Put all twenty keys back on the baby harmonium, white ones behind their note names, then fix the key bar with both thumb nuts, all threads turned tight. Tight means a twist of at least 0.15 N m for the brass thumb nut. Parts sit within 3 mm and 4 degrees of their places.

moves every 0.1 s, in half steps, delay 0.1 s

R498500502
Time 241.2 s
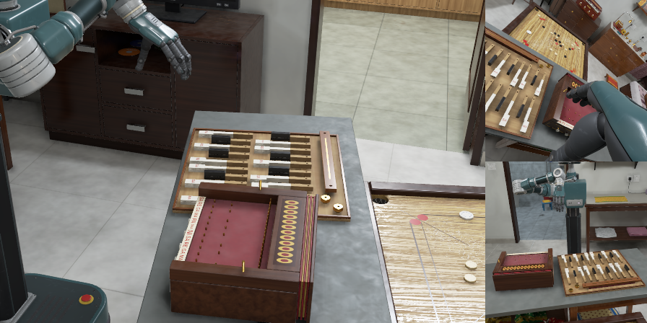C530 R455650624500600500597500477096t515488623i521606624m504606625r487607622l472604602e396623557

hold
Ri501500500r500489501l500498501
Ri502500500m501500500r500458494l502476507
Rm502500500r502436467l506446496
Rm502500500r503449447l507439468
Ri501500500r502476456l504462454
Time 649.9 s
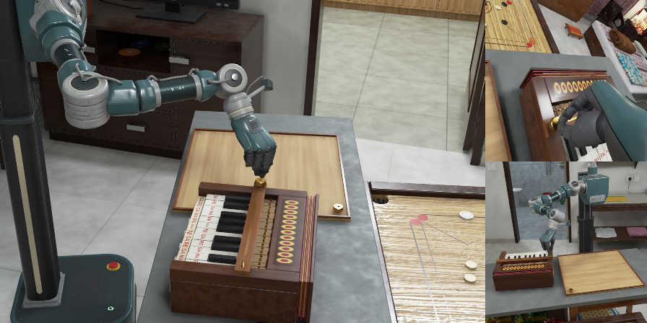C530 R515699594501600502564501424000t514540623i518553626m506543568r490540561l479540554e418651583

R498488502500472500500t500482501i498518500
R498496500500466500500t500489500m500500502r499501503l500500503
R498498500500464498500m500500501r500500502
R498498502500464498500i499501500
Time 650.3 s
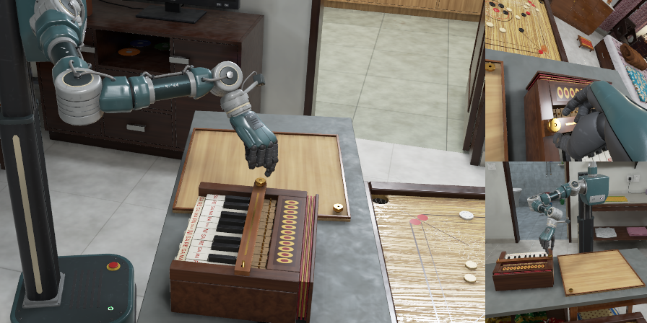C530 R515697594501600502579501439020t514522624i516572626m506543574r490540565l479539559e414648581

R498496502500464498500r500500501
R498498502500464500500
R498498502500464500500
R498498502500464498500t500501501
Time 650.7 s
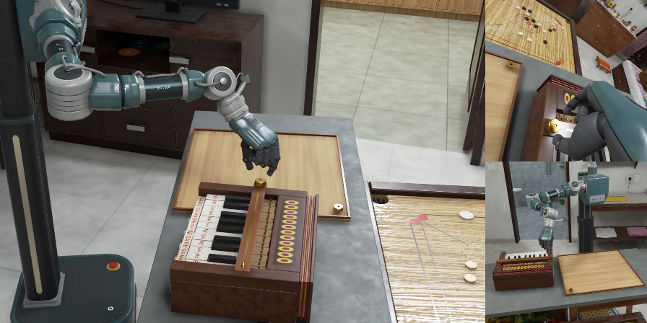C530 R515697594501600502592500462021t515522624i515572626m506543574r490540566l479539559e410645579

R496498501500464498500
R496498503500464500500
R496498503500464500500
R498498502500464498500
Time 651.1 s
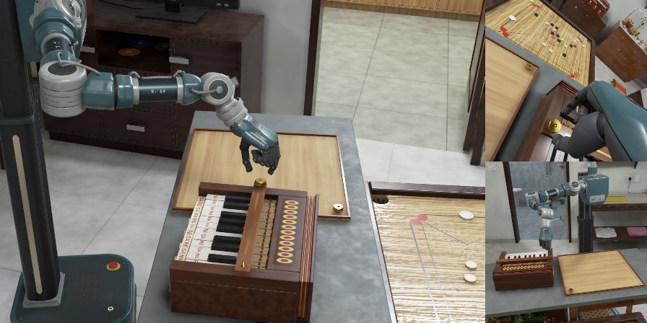C530 R515697594501600502599500488020t515522625i515572626m506543574r490540566l479539559e408643579

R498498502500464498500
R498498502500474500500
hold
R498498502500498500500
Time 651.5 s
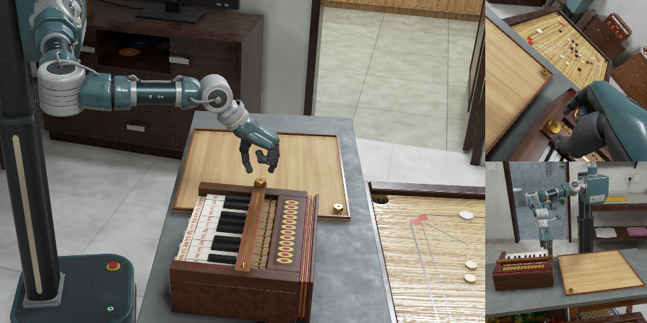C530 R515697594501600502600499509020t515523625i515572626m506543574r490540566l479539559e408643579

hold
R496498503
R496508503
R496522503
R496530503
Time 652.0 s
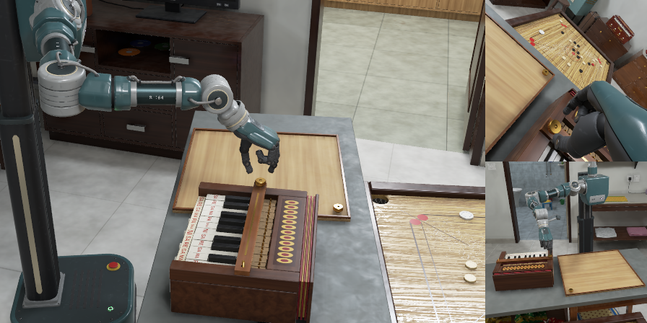C530 R515698594501600502600499509020t515523625i515572626m506543574r490540566l479539559e408644579

R496530503
R496520503
R498508502
R498502502
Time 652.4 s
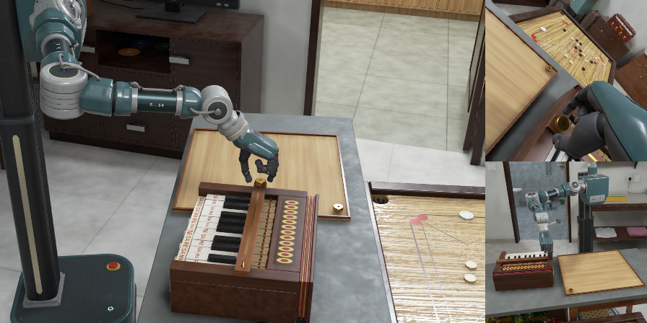C530 R515704594501600502600499509020t515523625i515572626m506543574r490540566l479539559e409645579

hold
hold
R498498498
hold
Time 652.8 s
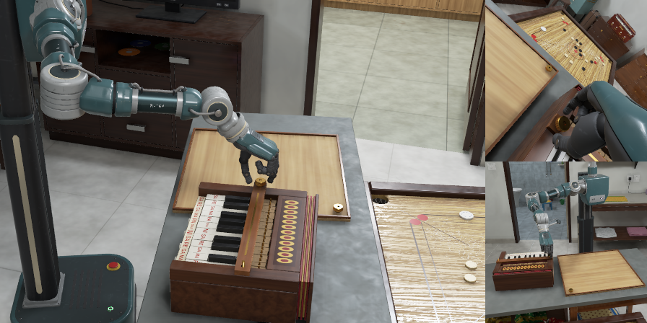C530 R515704594501600502600499509020t515523625i515572626m506543574r490540566l479539559e409645579

hold
hold
Rt500506500i500493500
hold
Rt500506500i500493500
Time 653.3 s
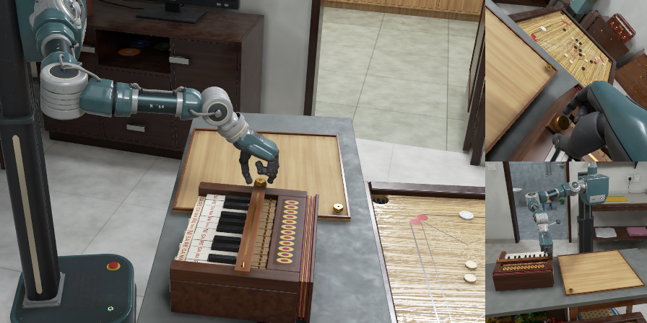C530 R515704594501600502600499509016t515525625i515569626m506543574r490540566l479539559e409645579

Rt500505500i500497500
Rt500505500
R496498501t500505500i500498499
Rt501507498i502488497r500500499
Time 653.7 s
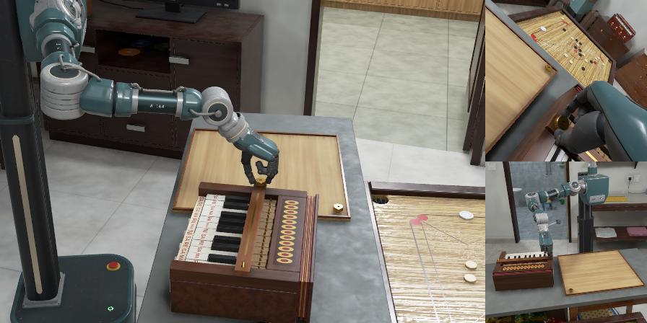C530 R515704594501600502600499509009t515531625i515567626m506543574r490540566l479539559e409645579

Rt502518493i504475492m500500497r500500497l500500498
Rt503529487i506465485
Rt503532485i507464483m500500497r500500497l501500497
Rm500500497r500500497
Rt502531486m500500497r500500497l501501497
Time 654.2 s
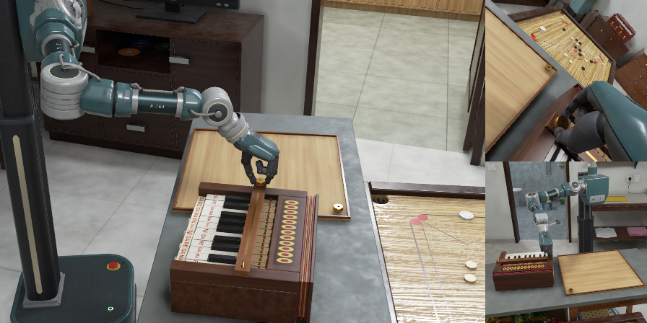C530 R515704594501600502600499509006t516532624i515565626m507543571r490540563l479539557e409645579

Rm500500497r500500497
Rm500500497r500500497l500500498
Rm500500497l500500498
R496498503500508500500m500500497r500501497l500500498
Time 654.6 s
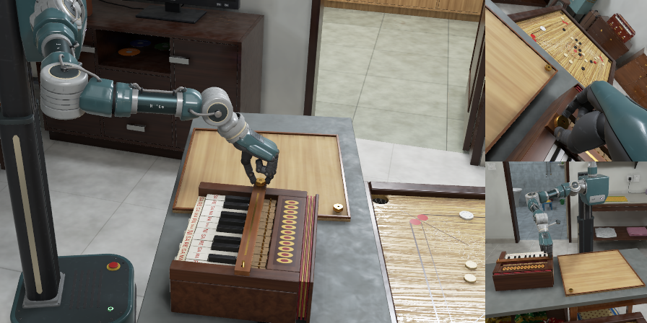C530 R515704594501600502600499509006t516533624i515565626m507544567r490540560l479540554e409645579

R496498503500526500500
R496498503498540500500m500501498l500501498
R496498503498546500500
R496498501500546500500m500501498r499501499l500501499
